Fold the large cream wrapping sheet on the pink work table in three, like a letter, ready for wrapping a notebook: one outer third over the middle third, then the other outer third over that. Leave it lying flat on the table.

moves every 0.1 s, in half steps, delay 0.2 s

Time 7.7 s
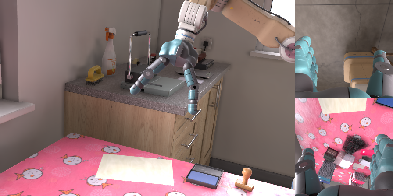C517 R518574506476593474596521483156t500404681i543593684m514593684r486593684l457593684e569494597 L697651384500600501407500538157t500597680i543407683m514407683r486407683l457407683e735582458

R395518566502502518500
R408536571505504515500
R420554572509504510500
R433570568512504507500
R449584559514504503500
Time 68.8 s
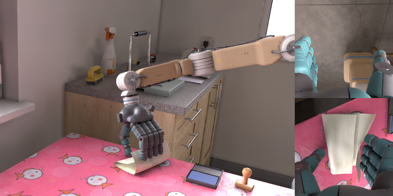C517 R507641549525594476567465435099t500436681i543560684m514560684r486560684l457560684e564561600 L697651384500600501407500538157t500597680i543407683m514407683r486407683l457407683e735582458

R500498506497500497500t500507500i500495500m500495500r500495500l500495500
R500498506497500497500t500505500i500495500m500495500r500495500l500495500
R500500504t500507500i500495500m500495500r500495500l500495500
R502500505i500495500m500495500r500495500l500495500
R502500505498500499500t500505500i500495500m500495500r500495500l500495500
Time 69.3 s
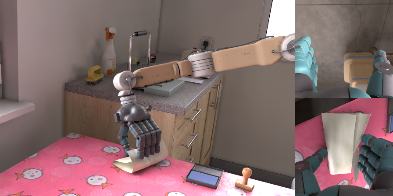C517 R505641550528592473566461436084t500443680i543553684m514553684r486553684l457553684e563562596 L697651384500600501407500538157t500597680i543407683m514407683r486407683l457407683e735582458

R502500505t500505500i500495500m500495500r500495500l500495500
R504500506t500505500i500495500m500495500r500495500l500495500
R504500506t500505500i500495500m500495500r500495500l500495500
R502498505498500499500t500505500i500495500m500495500r500495500l500495500
R502498505t500505500i500495500m500495500r500495500l500495500
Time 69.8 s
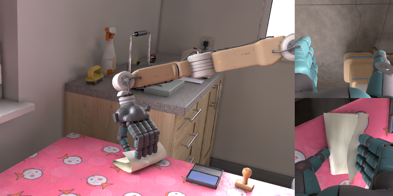C517 R504642551528592473566461436071t500449680i543547684m514547684r486547684l457547684e563562595 L697651384500600501407500538157t500597680i543407683m514407683r486407683l457407683e735582458

R502500505t500505500i500495500m500495500r500495500l500495500
R503500503501500503500t500505501i500495500m500495500r500495500l500495500
R505500504505500504500t500505501i500494500m500494500r500494500l500494500
R505502504506500507500t500505501i500494500m500494500r500494500l500494500
R503502503506502507500t500505500i500494500m500494500r500494500l500494500
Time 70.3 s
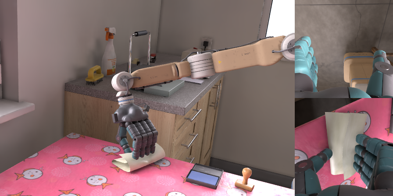C517 R503643552527593474567463436056t500457680i543539684m514539684r486539684l457539684e563562594 L697651384500600501407500538157t500597680i543407683m514407683r486407683l457407683e735582458

R503500503508500507500t500505500i500495500m500495500r500495500l500495500
R503502503507500509500t500504499i500498499m500498499r500498499l500498499
R506502500512500513500t500512498i500495499m500495499r500495499l500495499
R509502499516500519500t500514496i500494498m500494498r500494498l500494498
R510500497518500520500t500509498i500496499m500496499r500496499l500496499
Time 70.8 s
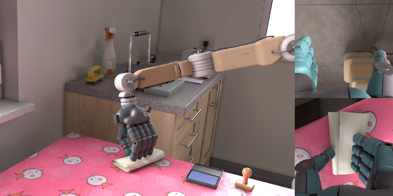C517 R503644553520596481569472433044t500463680i543533683m514533683r486533683l457533683e564562598 L697651384500600501407500538157t500597680i543407683m514407683r486407683l457407683e735582458

R508500497518500520500t500499500i500502500m500502500r500502500l500502500
R509502495520500521500t500492502i500505501m500505501r500505501l500505501
R510504495520500521500
R510504495520500521500t500492502i500504501m500504501r500504501l500504501
R509504495518500520500
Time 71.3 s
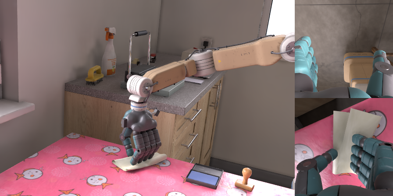C517 R504646551501600499572499430037t500468679i543532683m514532683r486532683l457532683e566562604 L697651384500600501407500538157t500597680i543407683m514407683r486407683l457407683e735582458

R507506498512500513500i500503501m500504501r500503501l500503501
Ri500504501r500504501l500504501
Rm500505501l500505501
Ri500505501r500505501
R502510501501500503500t500501500i500502501m500502501r500502501l500502501
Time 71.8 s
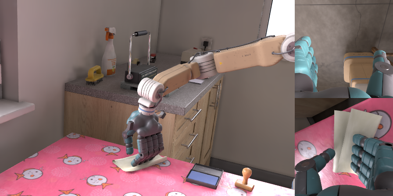C517 R505646551490599510571514431044t500462681i543533683m514533683r486533683l457533683e567564604 L697651384500600501407500538157t500597680i543407683m514407683r486407683l457407683e734581458

R498510499504496506500
R490508498509488510500
R473508502512480513500
R459508505511472515500
R451508509511468515500
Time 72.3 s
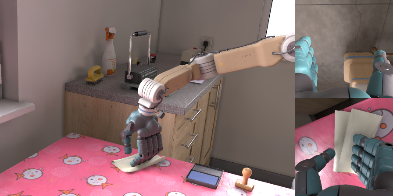C517 R503645550486598512575519437044t500463681i543533683m514533683r486533683l457533683e567565603 L697651384500600501407500538157t500597680i543407683m514407683r486407683l457407683e734581458

R453508510509468516500t500503500i500499501m500499501r500499501l500499501
R458510509509468516500t500503499i500499500m500499500r500499500l500499500
R460510510508468518500t500507499i500498500m500498500r500498500l500498500
R460510508506468517500t500505500i500496500m500496500r500496500l500496500
R462510509506468517500t500505499i500499500m500499500r500499500l500499500
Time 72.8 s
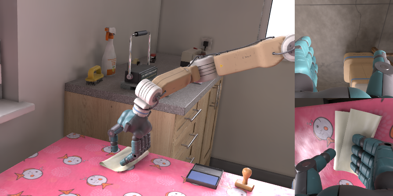C517 R490644550470595513587532463040t500465680i543531683m514531683r486531683l457531683e567567601 L697651384500600501407500538157t500597680i543407683m514407683r486407683l457407683e734581458

R461510511505468515500t500501501i500500501m500500501r500500501l500500501
R461510513502466511500t500504500i500497501m500497501r500497501l500497501
R461512513502466507500i500498501m500498501r500498501l500498501
R460512514500468504500t500505500i500498501m500498501r500498501l500498501
R458512514499468502500t500504500i500498501m500498501r500498501l500498501
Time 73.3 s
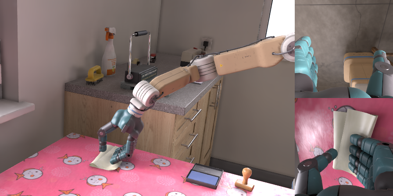C517 R479645551458590504590543491028t500470680i543524682m514524682r486524682l457524682e567567603 L697651384500600501407500538157t500597680i543407683m514407683r486407683l457407683e734581458

R458510514501468503500t500504500i500498501m500498501r500498501l500498501
R458510514500468504500t500503499i500502501m500502501r500502501l500502501
R460508514499468504500t500508497i500500501m500500501r500499500l500500501
R469508514499476502500t500501500i500502501m500502501r500502501l500502501
R479506511501484503500t500504499i500500501m500500501r500500501l500500501
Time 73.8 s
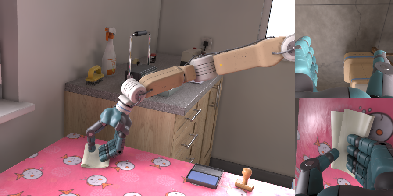C517 R466645553458590490588544521017t500476679i543519682m514519682r486519682l457519682e566566598 L697651384500600501407500538157t500597680i543407683m514407683r486407683l457407683e734581458

R493498508498492510500t500498501
R505490509495496519500t500502501i500498501m500498501r500498501l500499501
R512482509492500525500
R514478508492500525500t500503501i500497501m500497501r500497501l500497501
R513484505493500523500t500503500
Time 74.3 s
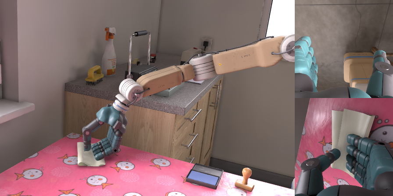C517 R463645554451586485582551526014t500478680i543517683m514517683r486517683l457517683e566565601 L697651384500600501407500538157t500597680i543407683m514407683r486407683l457407683e734582458

R513494505491500522500t500504500i500496500m500496500r500496500l500496500
R511498504491500522500t500504500i500495500m500495500r500495500l500495500
R509500504492498520500t500504501i500495500m500495500r500495500l500495500
R502502501495498513500t500504501i500495500m500495500r500495500l500495500
R494506498t500504500i500495500m500495500r500495500l500495500
